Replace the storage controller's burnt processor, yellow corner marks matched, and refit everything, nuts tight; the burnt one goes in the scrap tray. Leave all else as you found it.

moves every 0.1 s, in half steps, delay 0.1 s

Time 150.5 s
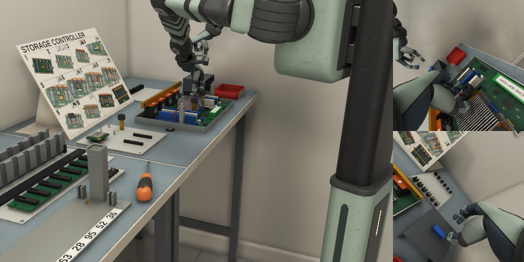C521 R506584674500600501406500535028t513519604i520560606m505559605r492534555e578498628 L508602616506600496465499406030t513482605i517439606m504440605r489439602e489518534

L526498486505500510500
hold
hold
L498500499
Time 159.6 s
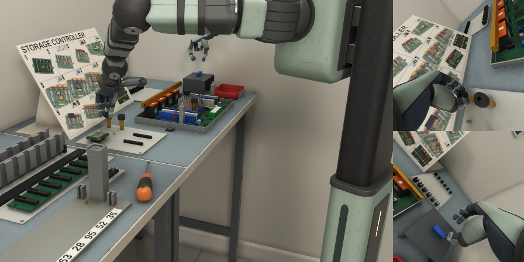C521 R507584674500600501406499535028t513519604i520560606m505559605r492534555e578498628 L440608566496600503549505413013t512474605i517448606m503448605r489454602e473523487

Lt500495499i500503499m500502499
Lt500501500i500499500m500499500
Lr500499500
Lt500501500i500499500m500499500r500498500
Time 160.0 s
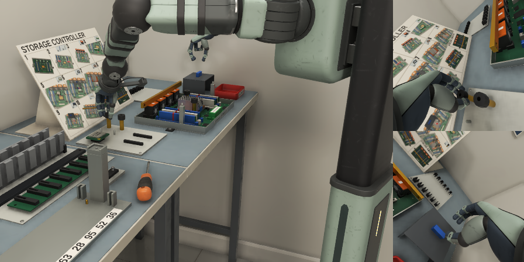C521 R507584674500600501406499535028t513519604i520560606m505559605r492534555e578498628 L440608566496600503549505413016t512475605i518447606m503446605r489454602e473523487

Lm500499500
Lt500503500i500497500m500497500r500496500
Lt501507500i499493500m500493500r500491500
Lt501507499i499492499r500491500
Lt501504500i500495500m501496500r500490500
Li500499500r500493500
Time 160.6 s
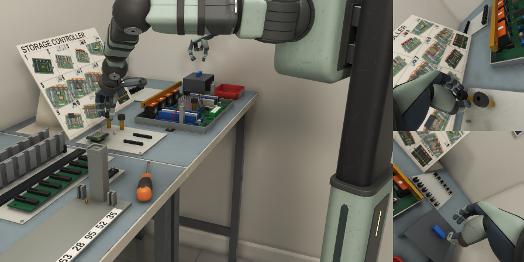C521 R507584674500600501406499535028t513519604i520560606m505559605r492534555e578498628 L440608566496600503549505413028t512481605i517440606m503440606r489446602e473523487

hold
L503496499i500501500
L503482499
L504464500
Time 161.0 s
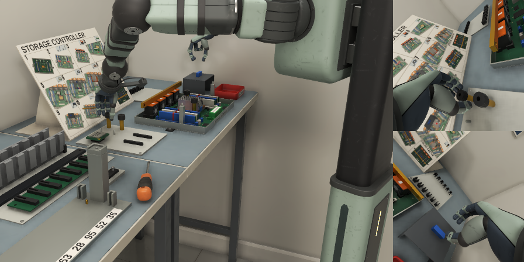C521 R507584674500600501406499535028t513519604i520560606m505559605r492534555e578498628 L440608566496600503549505413031t513482605i517439606m503439606r489439602e473523487

L511442506500504500500
L523428519500510500500
L547446541498518499500
L569472560498528499500e500486545
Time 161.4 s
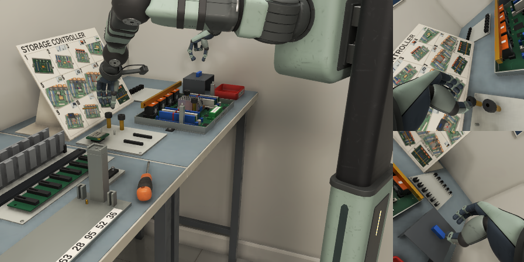C521 R507584674500600501406499535028t513519604i520560606m505559605r492534555e578498628 L442597568496600504546505411030t513482605i517439606m504439606r489439602e474517485

L578490570498534499500e501498556
L580498571498534499500e503502561
L581500569499532497500e506500564
L581500569499534497500e509504572
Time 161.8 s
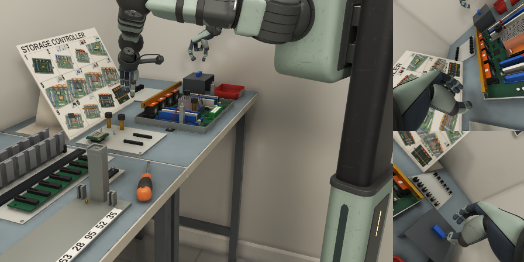C521 R507584674500600501406499535028t513519604i520560606m505559605r492534555e578498628 L457594583497600503524503403030t513482605i517439606m504439606r489439602e474514495

L581498569498534499500e513506573
L581498569498534499500
L578498570498532499500
L581500569498532499500
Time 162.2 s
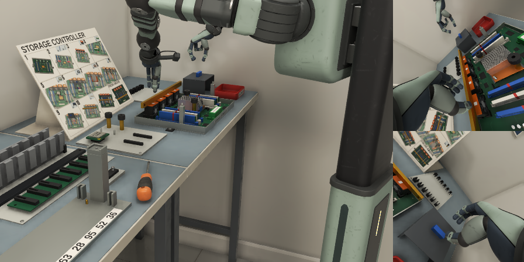C521 R507584674500600501406499535028t513519604i520560606m505559605r492534555e578498628 L475594598499600501499501400030t513482605i517439606m504439606r489439602e477514510

L581500569498534499500
L578502565498534499500
L565518554500528500500
L547536539500520500500
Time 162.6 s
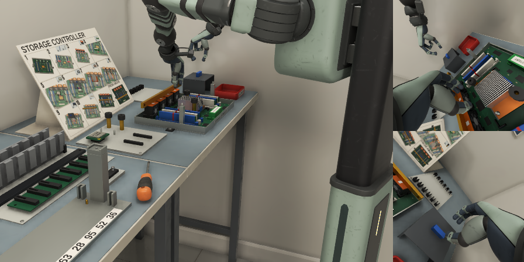C521 R507584674500600501406499535028t513519604i520560606m505559605r492534555e578498628 L492594614500600499474499404030t513482605i517439606m504439606r489439602e485515528

L525540520
L509534504500502500500
L500518496
hold
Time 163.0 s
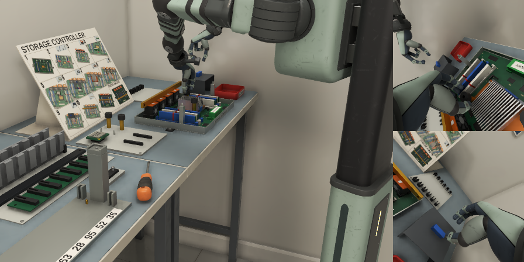C521 R507584674500600501406499535028t513519604i520560606m505559605r492534555e578498628 L498602620500600499465499406030t513482605i517439606m504439606r489439602e490520536

hold
hold
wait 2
L500498496
hold
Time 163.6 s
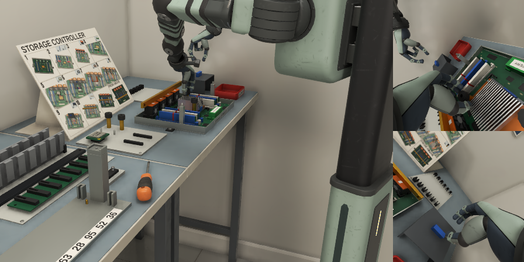C521 R507584674500600501406499535028t513519604i520560606m505559605r492534555e578498628 L498603620500600499465499406030t513482605i517439606m504439606r489439602e490521536

L500498496
hold
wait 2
L489496500498500493500
L478494507498502489500
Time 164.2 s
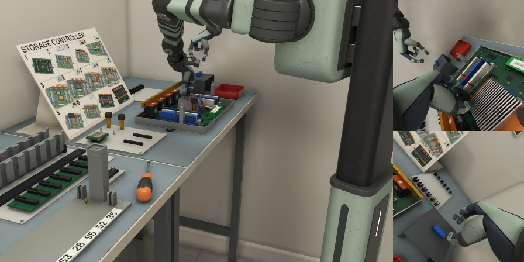C521 R507584674500600501406499535028t513519604i520560606m505559605r492534555e578498628 L498603620500600499465499406030t513482605i517439606m504439606r489439602e489521536

L484494520499502491500
L503498527
L542498501e502508505
L569496468
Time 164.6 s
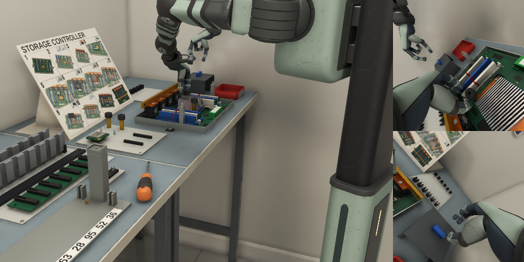C521 R507584674500600501406499535028t513519604i520560606m505559605r492534555e578498628 L495602624506600497464500407030t513482605i517439606m504439606r489439602e493524540

L555496439t505498500
L514494435t508493500
L451498471t502498500
L418502519
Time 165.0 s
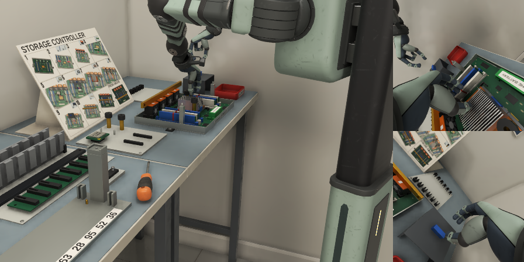C521 R507584674500600501406499535028t513519604i520560606m505559605r492534555e578498628 L504602614506600498464500407031t512483605i517439606m504439606r489437603e486521531

L441502549r500507499
L492502555m499505499
L550500521500498500500r500501500
L576496475
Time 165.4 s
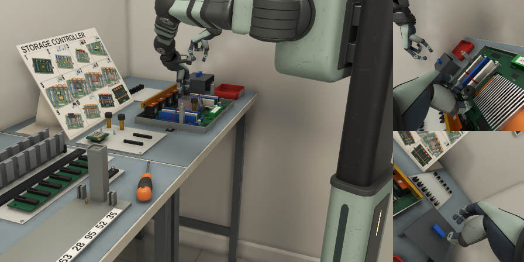C521 R507584674500600501406500535028t513519604i520560606m505559605r492534555e578498628 L495602623506600497464500407031t513482605i517439606m504439606r490439602e492524539

L557494440t504498500
L514494435t507494500e461496449
L450496473t502498500
L416502520
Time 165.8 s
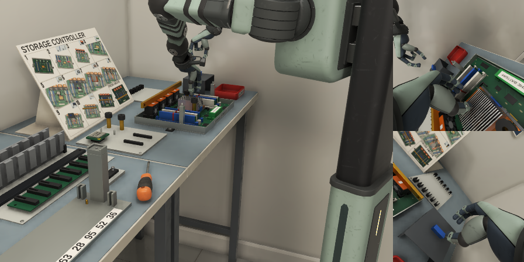C521 R507584674499600501406499535028t513519604i520560606m505559605r492534555e578498628 L504602614505600498465500406031t512483605i517439606m503439605r490438603e486521531

L439504550
L490502556t499500500
L550498521
L576494473
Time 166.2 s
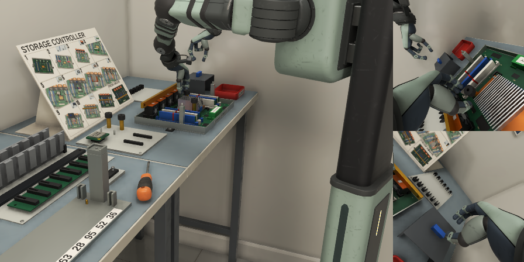C521 R507584674500600501406500535028t513519604i520560606m505559605r492534555e578498628 L495602623506600497464500407030t513482605i517439606m503439606r490439602e492524539

L557494440t504499500
L513494437t508495500
L450498473t502498500
L416502520
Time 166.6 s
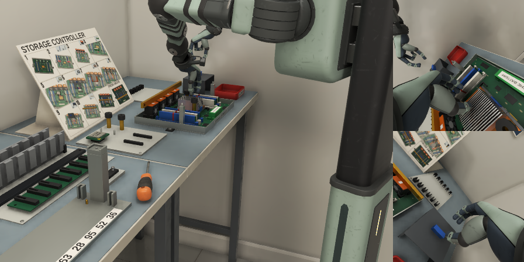C521 R507583674499600501406499535028t513519604i520560606m505559605r492534555e578498628 L504601614506600498465500406031t512483605i517439606m503439605r489437603e486520531

L439504548
L490502556
L552498521e519512522
L578494474
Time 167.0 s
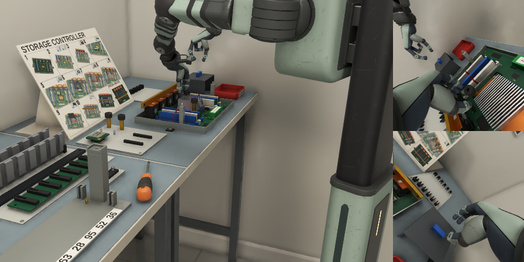C521 R507584674500600501406500535028t513519604i520560606m505559605r492534555e578498628 L494602623506600497465500406030t513482605i517439606m503439606r490439602e492524539

L557494440
L513494437t508494500
L450498473t502498500
L416502518
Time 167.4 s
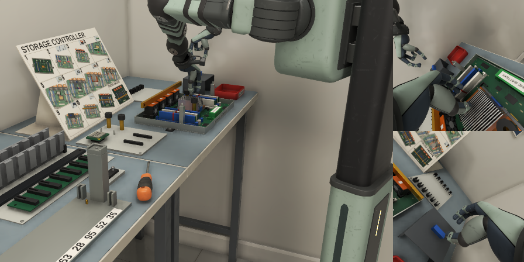C521 R507583674499600501406499535028t513519604i520560606m505559605r492534555e578498628 L504601614506600498465500406030t512482605i517439606m503439605r489437603e486521531

L439504548
L490504556t500501500
L550498521
L577494476
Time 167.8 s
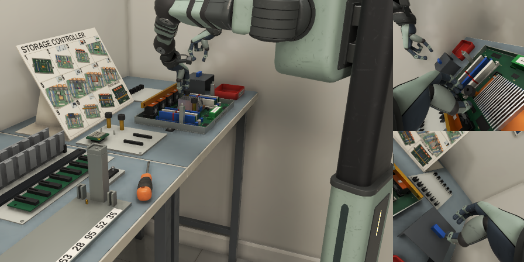C521 R507584674500600501406500535028t513519604i520560606m505559605r492534555e578498628 L494602623506600497465500407030t513482605i517439606m503439606r490439602e492524538

L558494441e465492457
L513494437t507494500e464494453
L449498470t502498500e482500478
L415500517e513516518
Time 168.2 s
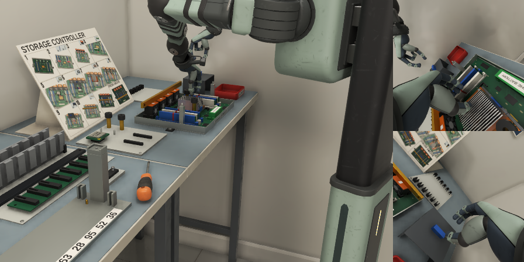C521 R507584674499600501406499535028t513519604i520560606m505559605r492534555e578498628 L504601614506600498465500406031t513483605i517439606m503439605r490438603e486521531

L434502535t499500500
L477502532
L519500513504500508500
L538500491506500513500
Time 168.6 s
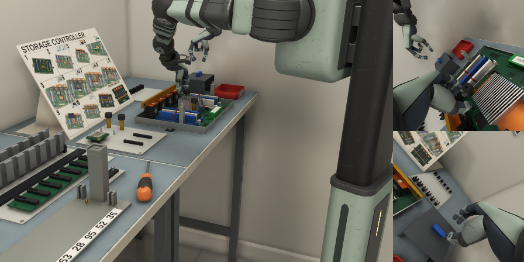C521 R507584674500600501406500535028t513519604i520560606m505559605r492534555e578498628 L493602620506600497465499406031t513482605i517439606m503439606r490439602e490524536

L528498487505498510500
L511498493
hold
hold
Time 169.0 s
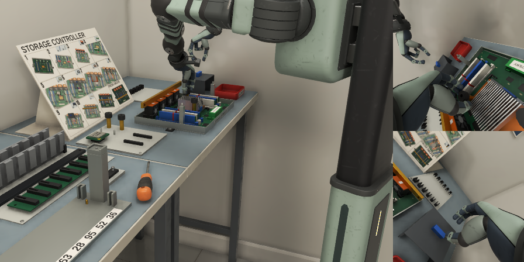C521 R507584674500600501406499535028t513519604i520560606m505559605r492534555e578498628 L498602619499600500465500406030t513482605i517439606m503439605r490439602e489522534

hold
hold
L526496486498502493500
L547494477494502487500
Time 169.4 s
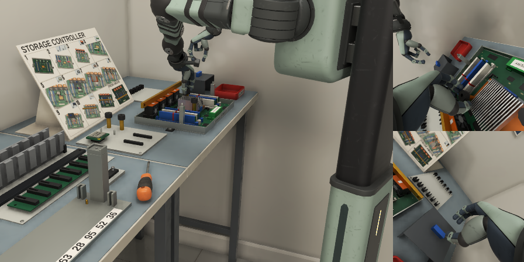C521 R507584674500600501406499535028t513519604i520560606m505559605r492534555e578498628 L498602620499600500465500406030t513482605i517439606m503439605r490439602e489522535

L532496467495500490500
L499498463
L449498487
L418500520
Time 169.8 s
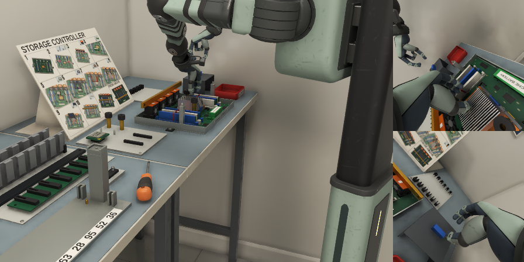C521 R507584674500600501406499535028t513519604i520560606m505559605r492534555e578498628 L504601614506600497465500407030t513482605i517439606m503439605r490437603e486521531

L441502549r499507499
L492502555r500502499
L550498521
L576494475e484492481
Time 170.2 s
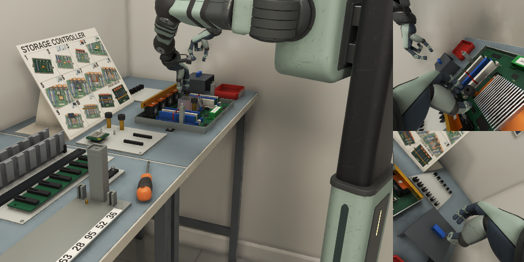C521 R507584674500600501406499535028t513519604i520560606m505559605r492534555e578498628 L495602623507600497465499407031t513482605i517439606m503439606r489439602e492524539

L556494442
L514494435t507494500
L450498473t502498500
L416502520r500502500
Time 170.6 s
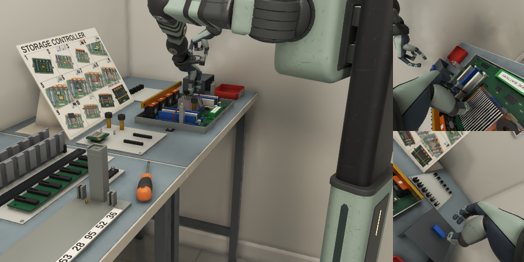C521 R507584674499600501406499535028t513519604i520560606m505559605r492534555e579498628 L504601614506600497465500406031t512483605i517439606m503439605r490437602e486521531

L439502550
L492502557
L550500521
L578496474
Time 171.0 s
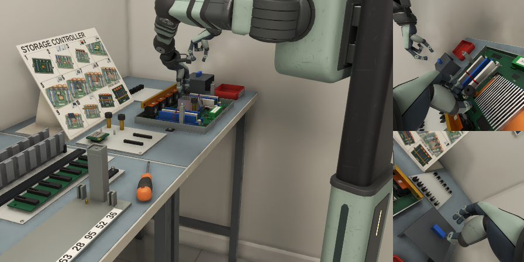C521 R507584674500600501406500535028t513519604i520560606m505559605r492534555e578498628 L494602623507600497464499407030t513482605i517439606m503439606r490439602e492524539

L557494440e465490457
L514494435t508494500e461498449
L448498472t502498500
L415502517
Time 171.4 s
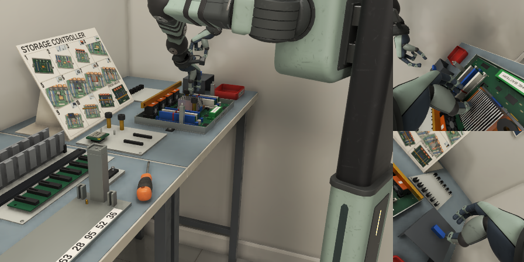C521 R507583674499600501406499535028t513519604i520560606m505559605r492534555e579498628 L504601614506600498465500406030t512482605i517439606m503439605r490437602e486521531

L434502535r499508499
L477502532501498503500
L521500512504500508500r500501500
L538500491506498513500r500499500
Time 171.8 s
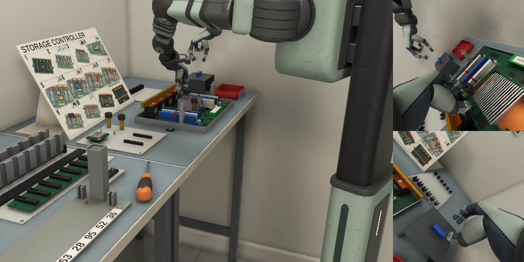C521 R507584674500600501406500535028t513519604i520560606m505559605r492534555e578498628 L493602620506600497464500407030t513482605i517439606m503439606r489440602e490524536

L528498487505498510500
L511498493
hold
hold
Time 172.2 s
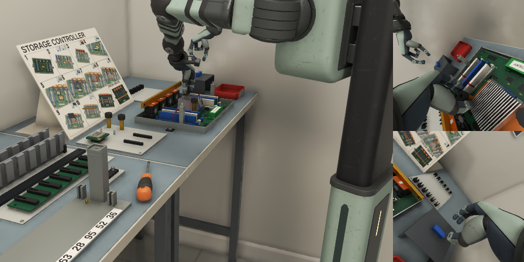C521 R507584674500600501406499535028t513519604i520560606m505559605r492534555e578498628 L498602619499600500465500406030t513482605i517439606m503439605r489439602e489522534

hold
hold
hold
hold
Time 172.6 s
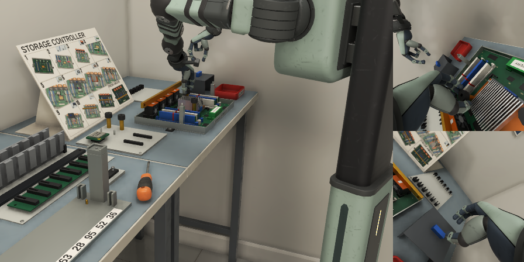C521 R507584674500600501406499535028t513519604i520560606m505559605r492534555e578498628 L498602620500600500465500406030t513482605i517439606m503439605r489439602e489522535

L501498496
hold
hold
hold
L501498496500530500500t499495500i500504500m500504500r500503500
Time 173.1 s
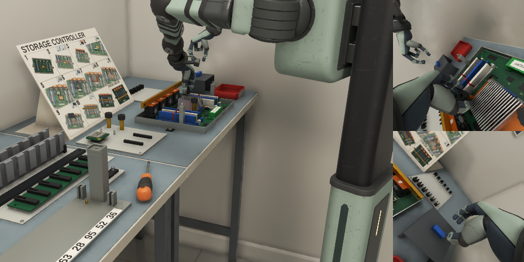C521 R507584674500600501406499535028t513519604i520560606m505559605r492534555e578498628 L498602620500600500465500406030t513482605i517439606m503439605r489439602e489522534

L501500496500554500500t499493500i500506500m500506500r500505500
L501498498502540501500i500506500
Lt500494500i500506500m500506500r500505500
L501498496500502500500t500498499i500506500m500506500r500505500
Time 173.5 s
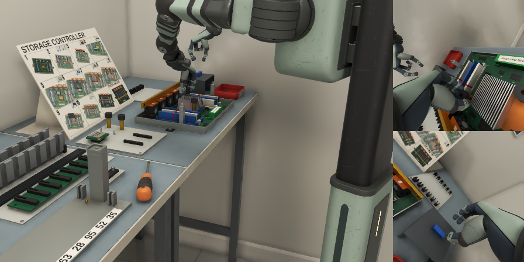C521 R507584674500600501406499535028t513519604i520560606m505559605r492534555e578498628 L498602620500600500442500419020t512477605i517445606m503445606r489443602e491522538

Li500506500m500506500r500505500
Li500501499m500506499r500505500
Lt501489498i500505498m500502499r500507500
Lt502482495i500508497m500502498r500506500
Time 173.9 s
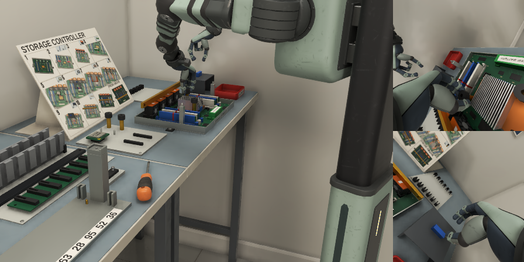C521 R507584674500600501406499535028t513519604i520560606m505559605r492534555e578498628 L498602620500600500441500419017t512478605i518448606m503450606r489449602e492522538

L500498496t501481495
Lt501483495m501503498
Li499509497m501504498
Li499510497m501505498
hold
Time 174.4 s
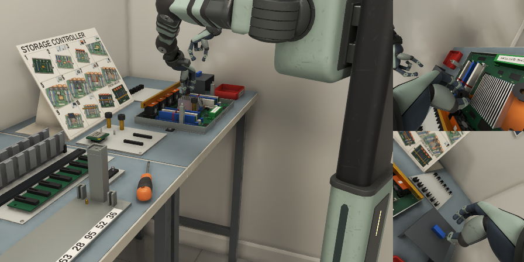C521 R507584674500600501406499535028t513519604i520560606m505559605r492534555e578498628 L498602619500600500442500419014t513475605i518447606m504448605r489454602e492522538

L501496498t501483495
L501494498t501482494i499511496
L501492498500498500500m500506498
L501492498500490500500t501480493i499512496
L501492498500462500500
L501492498502432501500m500506497e477502470
